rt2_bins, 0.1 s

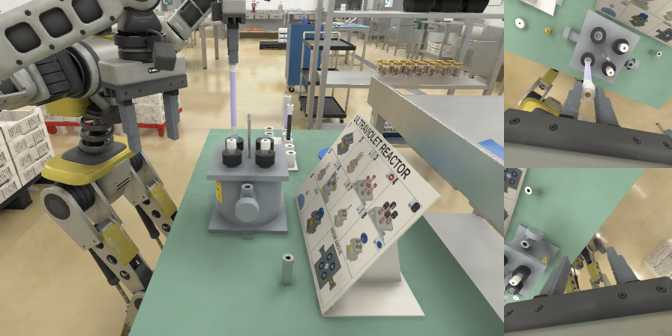R 356 -310 331, 0 0 -100, -43 -90 0, 58. L 367 28 406, 0 0 -100, 43 -90 0, 21. Base. Camera 641 -725 523, -26 85 -45, 96 29 1

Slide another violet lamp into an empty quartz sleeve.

0 128 128 128 128 128 128 121 128 128 122 128 128 128 252 128 128 128
